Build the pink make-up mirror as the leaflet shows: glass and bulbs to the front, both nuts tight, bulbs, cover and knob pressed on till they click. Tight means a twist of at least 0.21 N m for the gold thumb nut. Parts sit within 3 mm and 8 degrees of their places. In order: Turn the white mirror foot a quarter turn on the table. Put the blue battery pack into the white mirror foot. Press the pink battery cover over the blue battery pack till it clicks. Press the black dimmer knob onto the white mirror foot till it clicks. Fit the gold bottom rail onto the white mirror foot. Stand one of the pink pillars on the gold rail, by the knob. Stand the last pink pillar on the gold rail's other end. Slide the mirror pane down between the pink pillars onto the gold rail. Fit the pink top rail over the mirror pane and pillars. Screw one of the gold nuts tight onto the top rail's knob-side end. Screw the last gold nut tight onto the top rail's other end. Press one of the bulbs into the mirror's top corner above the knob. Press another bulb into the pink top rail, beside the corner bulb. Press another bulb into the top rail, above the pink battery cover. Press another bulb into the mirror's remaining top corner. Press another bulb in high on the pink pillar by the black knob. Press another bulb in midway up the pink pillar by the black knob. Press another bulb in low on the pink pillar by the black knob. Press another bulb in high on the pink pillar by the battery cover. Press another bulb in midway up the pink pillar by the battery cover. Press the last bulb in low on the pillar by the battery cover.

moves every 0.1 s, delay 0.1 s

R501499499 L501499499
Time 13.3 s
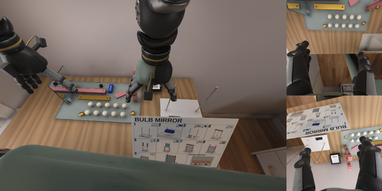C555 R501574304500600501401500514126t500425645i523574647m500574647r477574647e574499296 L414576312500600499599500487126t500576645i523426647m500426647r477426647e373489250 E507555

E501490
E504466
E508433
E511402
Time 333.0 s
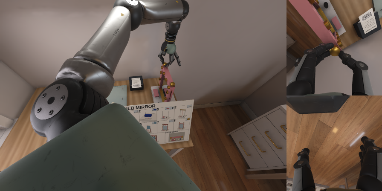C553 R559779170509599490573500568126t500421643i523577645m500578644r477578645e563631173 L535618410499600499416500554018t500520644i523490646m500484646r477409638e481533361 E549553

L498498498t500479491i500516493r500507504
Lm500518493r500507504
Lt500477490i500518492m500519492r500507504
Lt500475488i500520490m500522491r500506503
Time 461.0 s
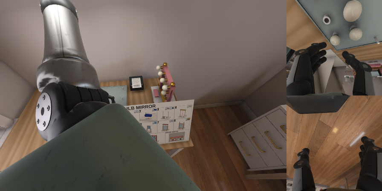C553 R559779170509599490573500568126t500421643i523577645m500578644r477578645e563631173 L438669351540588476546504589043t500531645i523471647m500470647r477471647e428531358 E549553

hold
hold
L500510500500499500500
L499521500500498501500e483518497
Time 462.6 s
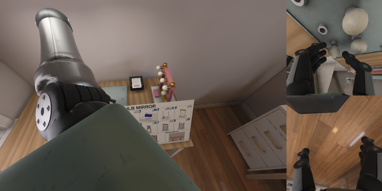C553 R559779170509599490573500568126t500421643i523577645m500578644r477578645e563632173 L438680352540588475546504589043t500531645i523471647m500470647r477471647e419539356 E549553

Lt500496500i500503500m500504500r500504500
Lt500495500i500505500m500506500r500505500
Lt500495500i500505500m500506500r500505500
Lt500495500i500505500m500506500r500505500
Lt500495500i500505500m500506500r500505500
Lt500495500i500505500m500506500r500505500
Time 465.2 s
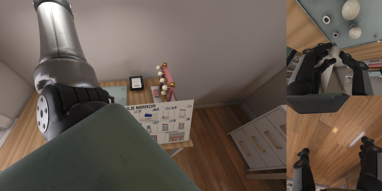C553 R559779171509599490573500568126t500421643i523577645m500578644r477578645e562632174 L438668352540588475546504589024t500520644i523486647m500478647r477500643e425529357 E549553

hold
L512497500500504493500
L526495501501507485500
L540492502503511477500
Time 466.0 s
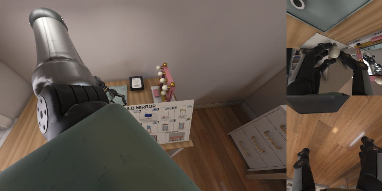C553 R559779170509599490573500568126t500421643i523577645m500578644r477578645e563632173 L462664353570564468558475577024t500520644i523486647m500478647r477500643e414541354 E549553

L561490504512506463500
L560490504514504464500
L562491504515501464500
L561491504514498466500
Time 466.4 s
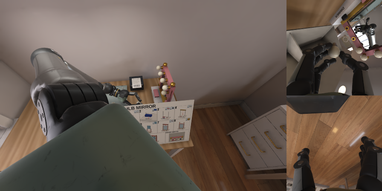C553 R560779170509599490573500568126t500421643i523577645m500578644r477578645e563632173 L490659355591523466540434563024t500520644i523486647m500478647r477500643e401570342 E549553

L555493502512497470500
L542494501510497477500
L529496499507497484500
L513497499503498492500
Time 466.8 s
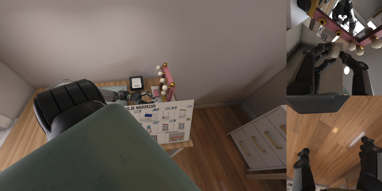C553 R559779170509599490573500568126t500421643i523577645m500578644r477578645e562632173 L513655356594485470503414550024t500520644i523486647m500478647r477500643e410599333 E549553

L503499498
L499499499
Lt500487496m500514495
hold
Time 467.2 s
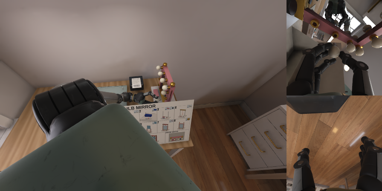C553 R559779170509599490573500568126t500421643i523577645m500578644r477578645e563632173 L517654356593479471496413548024t500520644i523486647m500478647r477500643e413604332 E549553

hold
L508500502500499500500
L516501504500499499500
L517501504
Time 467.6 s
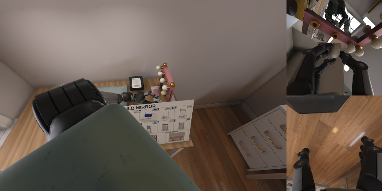C553 R559779170509599490573500568126t500421643i523577645m500578644r477578645e563632174 L518655357594479471496413548024t500521644i523486646m500479646r477500643e414604332 E549553

L513499503500499499500
L509499501
L505499499500500500500
L502499499
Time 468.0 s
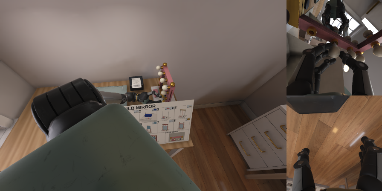C553 R559779170509599490573500568126t500421643i523577645m500578644r477578645e562632173 L524655358594478472494413549024t500521645i523486646m500479646r477500643e418607333 E549553

hold
hold
L502499500
L504499500
L504499499
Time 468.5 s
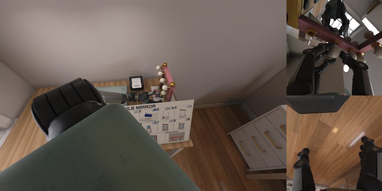C553 R559779170509599490573500568126t500421643i523577645m500578644r477578645e563632173 L525655358593478472494413549024t500521645i523486646m500479646r477500643e419607333 E549553

L504499499
hold
hold
hold
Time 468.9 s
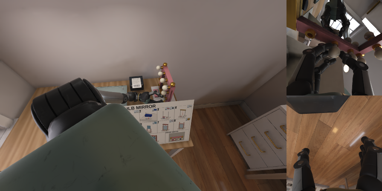C553 R559779170509599490573500568126t500421643i523577645m500578644r477578645e563632173 L527655359593478472494413549024t500521645i523487646m500479646r477500643e420607333 E549553

L499499499
L498499498
L498499498
hold
hold
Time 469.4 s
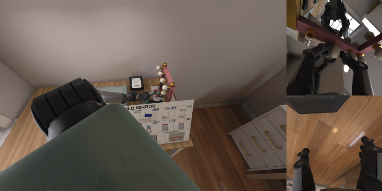C553 R559779170509599490573500568126t500421643i523577645m500578644r477578645e562632173 L526655358593478472494413549024t500521645i523487647m500479646r477500643e419607333 E549553

L499499499t500493498i500505498m500507498
Lt500501500i500501500m500501500
L500500499i500499500m500499500r500499500
hold
Lt500501500i500499500m500499500r500498500
Li500498500m500499500r500498500
Lt500505500i500494500m500495500r500494501
Lt500509500i500486499m500492500r500485502
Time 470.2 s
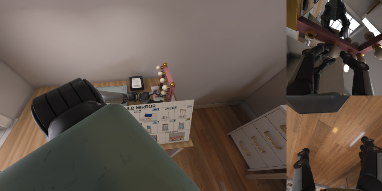C553 R559779170509599490573500568126t500421643i523577645m500578644r477578645e562632173 L526655359593478472494413549029t500524645i523484647m500477647r477498643e420608333 E549553

Lt500512500i500486500m500491500r500481503
Lt500507500i500491500m500495500r500480502
Lt500502500i500497500m500499500r500485501
L492498497t500498500m500501500
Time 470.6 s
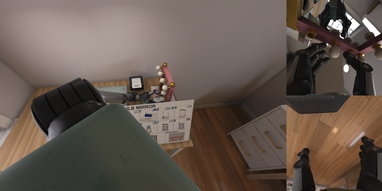C553 R559779170509599490573500568126t500421643i523577645m500578644r477578645e562632173 L526655359593478472494413549047t500533645i523471647m500468647r477478646e420608333 E549553

L479499496t500497500m500502500
L464499494500502503500m500502500
L453498492500505507500
L444498492500509513500
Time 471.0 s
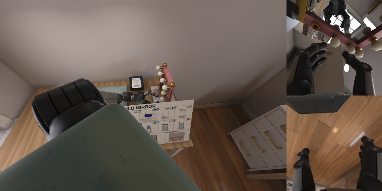C553 R559779170509599490573500568126t500421643i523577645m500578644r477578645e562632173 L515655357594482470498413549043t500531645i523471647m500470647r477472646e414604332 E549553

L438499492501512520500
L438498494501513525500
L437496496501512527500
L436495497502509527500
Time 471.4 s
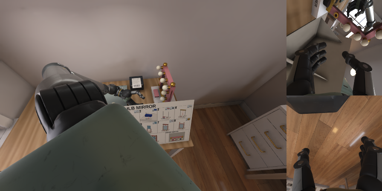C553 R560779170509599490573500568126t500421643i523577645m500578644r477578645e563632173 L489656355589511455533417545042t500531645i523471647m500471647r477472646e403580340 E549553

L436495497503507527500
L437496499504505527500
L438496501504502526500
L438496502503499525500
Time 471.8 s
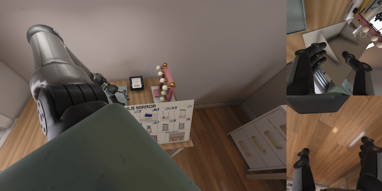C553 R560779170509599490573500568126t500421643i523577645m500578644r477578645e563632173 L460655355572548450568437537042t500531645i523471647m500471647r477472646e408549350 E549553

L438498503503497524500
L436500505503494524500
L437502505503491524500
L438506506501488523500
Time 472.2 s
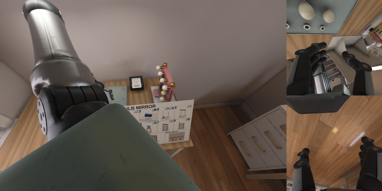C553 R559779170509599490573500568126t500421643i523577645m500578644r477578645e563632173 L431656358552574458584464540042t500531645i523471647m500471647r477472646e417533354 E549553

L439510507499485522500
L442516507497483520500
L448521507495481517500
L460522505494482513500
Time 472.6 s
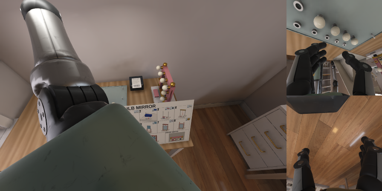C553 R559779170509599490573500568126t500421643i523577645m500578644r477578645e563632173 L405662362536587466580491560042t500531645i523471647m500471647r477472646e416532353 E549553

L474519503495486508500
L487511501497491504500
L496504499
hold
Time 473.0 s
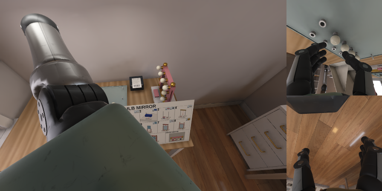C553 R560779170509599490573500568126t500421643i523577645m500578644r477578645e563632173 L395669364533588466567503574042t500531645i523471647m500471647r477472646e410541351 E549553

hold
L500501500
L501511500499500501500
L502521499
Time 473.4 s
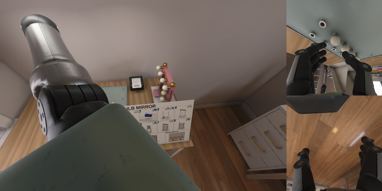C553 R560779170509599490573500568126t500421643i523577645m500578644r477578645e563632174 L395670364532588466568504574042t500531645i523471647m500471647r477472646e409542351 E549553

L501524499
L500520499
L500510499
hold
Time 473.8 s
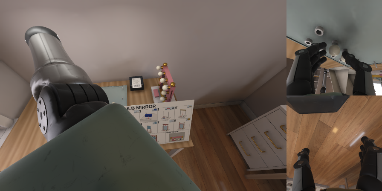C553 R560779170509599490573500568126t500421643i523577645m500578644r477578645e563632173 L396679364532588465567505574042t500531645i523471647m500471647r477472646e407550349 E549553

L500499499
hold
Lt500498500i500502500m500502500r500501500
Lt500495500i500505500m500505500r500504500
Lt500495500m500505500
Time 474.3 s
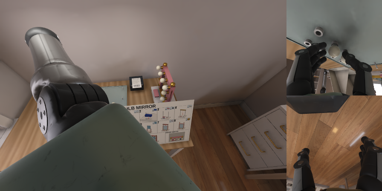C553 R560779170509599490573500568126t500421643i523577645m500578644r477578645e563632173 L396680364532588465568505574042t500531645i523471647m500471647r477472646e406550349 E549553

Lt500495500i500505500m500505500r500504500
Lt500495500i500505500m500505500r500504500
Lt500495500i500505500m500505500r500504500
Lt500495500i500505500m500505500r500504500
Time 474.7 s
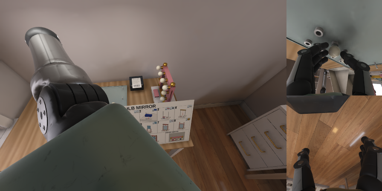C553 R560779170509599490573500568126t500421643i523577645m500578644r477578645e563632173 L396680364532588465568505574030t500525645i523477647m500477647r477476646e407550349 E549553

Lt500500499i500505500m500501500r500504500
Lt500501500i500505500r500504500
Li500505500r500504500
Li500505500r500504500
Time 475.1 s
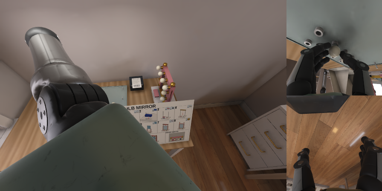C553 R560779170509599490573500568126t500421643i523577645m500578644r477578645e563632173 L396680364532588465568505574028t500524645i523483647m500478647r477481646e407550349 E549553

Li500501500r500504501
Lr500504501
Lr500505500
Lr500506500
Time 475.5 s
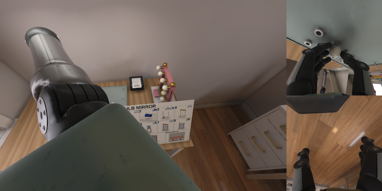C553 R560779170509599490573500568126t500421643i523577645m500578644r477578645e563632173 L396680364532588465568505574028t500525645i523485647m500478647r477486647e407550349 E549553

Lr500506500
Lr500506500
Lt500496499i500502499m500503499r500502499
Lt500490497i500506498m500506498r500503498
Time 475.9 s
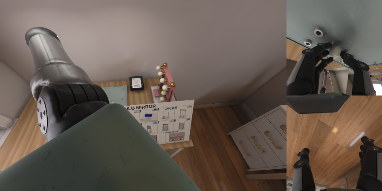C553 R560779170509599490573500568126t500421643i523577645m500578644r477578645e563632173 L396680364532588465568505574028t500525645i523484647m500478647r477492647e407550349 E549553

Lt500484494i500509497m500509497r500506496
L500497499t500483494i500510497m500510497r500506497
L501487499i500510496m500511497r500505498
L501476499i500511496
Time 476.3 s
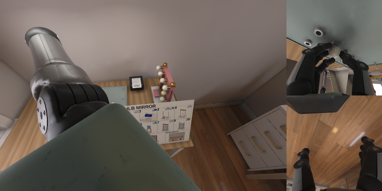C553 R560779170509599490573500568126t500421643i523577645m500578644r477578645e563632173 L396679364532588465568505574024t500521644i523485647m500479647r477498644e407550349 E549553

L501473499
L500476498m500512496
L500486498
hold
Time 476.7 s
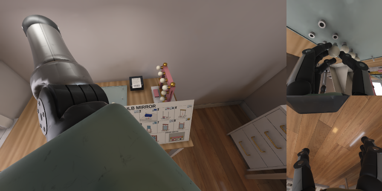C553 R560779170509599490573500568126t500421643i523577645m500578644r477578645e563632173 L396669364531588466568505574024t500521644i523485647m500479647r477500643e410541351 E549553

L500499499
hold
hold
hold
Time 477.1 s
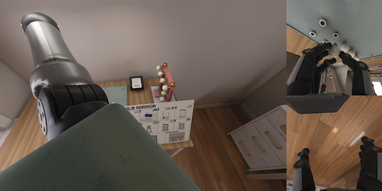C553 R560779170509599490573500568126t500421643i523577645m500578644r477578645e563632173 L396668364532588465567505574024t500521644i523485647m500479647r477500643e411541351 E549553

hold
L501499499
hold
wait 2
L504489499496494499500
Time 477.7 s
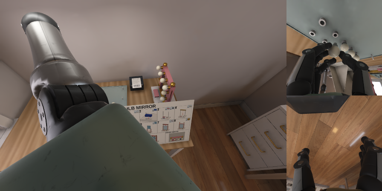C553 R560779170509599490573500568126t500421643i523577645m500578644r477578645e563632173 L396668364532588465567505574024t500521644i523485647m500479647r477500643e411541351 E549553

L510479499491487498500
L517473500486480498500
L524470499482474498500
L530473497479471499500
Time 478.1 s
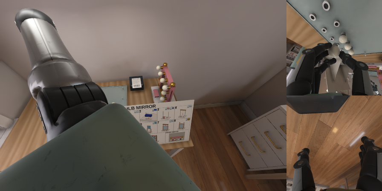C553 R560779170509599490573500568126t500421643i523577645m500578644r477578645e563632173 L402659364542582460549517586024t500521644i523485647m500479647r477500643e409538350 E549553

L533478496478470499500
L536484495477470500500
L538489494476471501500
L541494494475471502500
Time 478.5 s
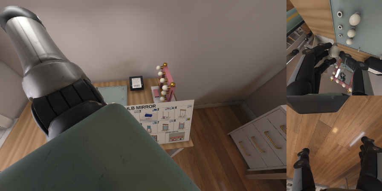C553 R560779170509599490573500568126t500421643i523577645m500578644r477578645e563632173 L417651362560568458509547588024t500521644i523485647m500479647r477500643e404535345 E549553

L543498494475471502500
L544502494474471502500
L544504493474472503500
L546507493474473503500
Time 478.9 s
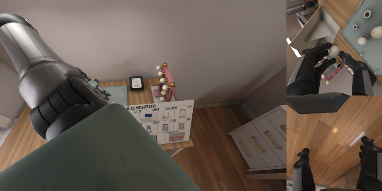C553 R560779170509599490573500568126t500421643i523577645m500578644r477578645e563632173 L436650360574556463472576559024t500521644i523485647m500479647r477500643e398538341 E549553

L546509494474473502500
L548510495474473501500
L548512495473473501500
L548513495473473501500
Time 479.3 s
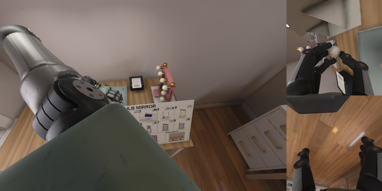C553 R560779170509599490573500568126t500421643i523577645m500578644r477578645e563632174 L457655358585547475454588510024t500521644i523485647m500479647r477500643e396545340 E549553

L549514495473473500500
L550515496473473499500
L549516497473473499500
L548516498473473498500t500487495i500512495
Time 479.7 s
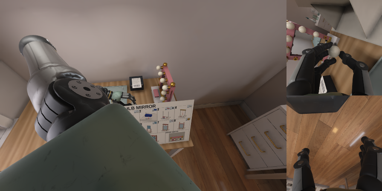C553 R560779170509599490573500568126t500421643i523577645m500578644r477578645e563632174 L479661356591541492460581457024t500521644i523485647m500479647r477500643e401555344 E549553

L548516498473473497500
L549516499473473496500
L548516500474473495500
L544514501476474494500
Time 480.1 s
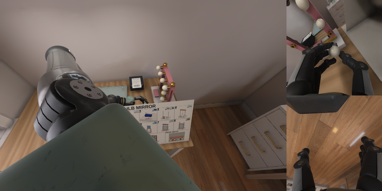C553 R559779170509599490573500568126t500421643i523577645m500578644r477578645e563632173 L500668357592538512488555417024t500521644i523485647m500479647r477500643e410567350 E549553

L539512502479476494500
L528508501485482496500
L518505500490488497500
L508502500495493498500
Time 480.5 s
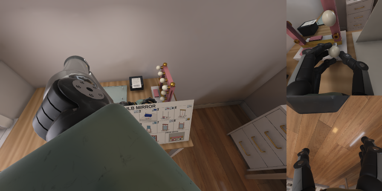C553 R559779170509599490573500568126t500421643i523577645m500578644r477578645e562632173 L515673357588538530519529406024t500521644i523485647m500479647r477500643e420580352 E549553

L502500500
hold
hold
L509500500
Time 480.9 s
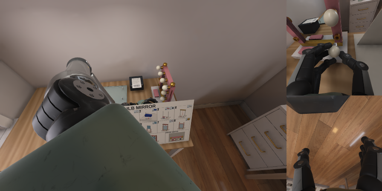C553 R559779170509599490573500568126t500421643i523577645m500578644r477578645e563632173 L517674358587538532523526406024t500521644i523485647m500479647r477500643e422582352 E549553

L517500500501500501500
L516499500
L512499500
L507499500
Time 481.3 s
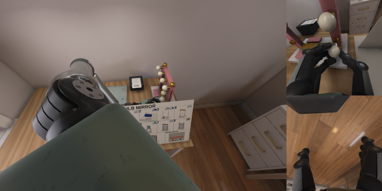C553 R559779170509599490573500568126t500421643i523577645m500578644r477578645e562632173 L522674358586539532523527407024t500521644i523485647m500479647r477500643e424583353 E549553

L504499500
L502499499
L501499499
hold
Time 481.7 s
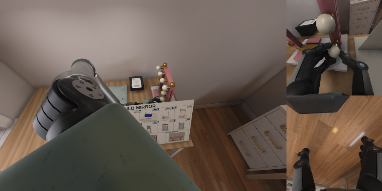C553 R559779170509599490573500568126t500421643i523577645m500578644r477578645e562632173 L524674358586539532523527407024t500521644i523485647m500479647r477500643e425584353 E549553

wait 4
L499499499
hold
hold
hold
L501500499
L503499500
L505499500
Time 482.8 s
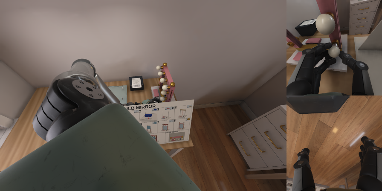C553 R559779170509599490573500568126t500421643i523577645m500578644r477578645e562632173 L525674358586539532523527407024t500521644i523485647m500479647r477500643e425584353 E549553

L505499499
hold
hold
hold
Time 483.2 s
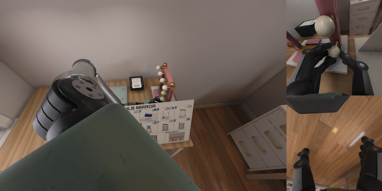C553 R559779170509599490573500568126t500421643i523577645m500578644r477578645e563632174 L526674359586539532523527407024t500520644i523485647m500479647r477500643e426585353 E549553

L499500499
L497500499
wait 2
Lt500494498i500506498m500506498
L499499498t500501500i500501500m500501500
Li500499500m500499500r500499500
hold
